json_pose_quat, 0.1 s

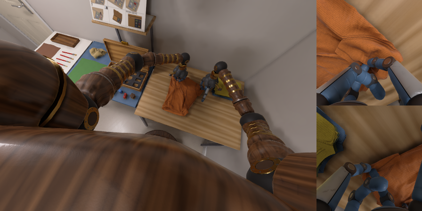R 717 -239 46, -4 0 -100, 0 100 0, 0, tips 0 -7 177, 140 0 161, 0 12 179, 26 0 113. L 751 23 25, 0 0 -100, 0 100 0, 0, tips 0 7 176, -26 0 114, 0 -13 180, -140 0 160. Base. Head 18 69. Camera 92 16 931, 34 12 -93, 31 -95 0
{"right": {"position": [0.717, -0.239, 0.046], "rotation": [0.019, 0.001, -1.000, 0.001], "gripper": 0.000, "thumb": [0.000, -0.007, 0.177], "index": [0.140, 0.000, 0.161], "middle": [0.000, 0.012, 0.179], "ring": [0.026, 0.000, 0.113]}, "left": {"position": [0.751, 0.023, 0.025], "rotation": [0.000, 0.002, 1.000, 0.000], "gripper": 0.000, "thumb": [0.000, 0.007, 0.176], "index": [-0.026, 0.000, 0.114], "middle": [0.000, -0.013, 0.180], "ring": [-0.140, 0.000, 0.160]}, "base": [0.000, 0.000, 0.000], "head": [0.319, 1.197]}

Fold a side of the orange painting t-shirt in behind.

{"right": {"rotation": [0.019, 0.001, -1.000, 0.002], "thumb": [0.000, -0.004, 0.175], "middle": [0.000, 0.006, 0.176], "ring": [0.026, 0.000, 0.114]}, "left": {"position": [0.750, 0.028, 0.043], "rotation": [-0.001, -0.002, 1.000, 0.003], "gripper": 0.001, "thumb": [0.000, 0.003, 0.174], "middle": [0.000, -0.005, 0.176]}}
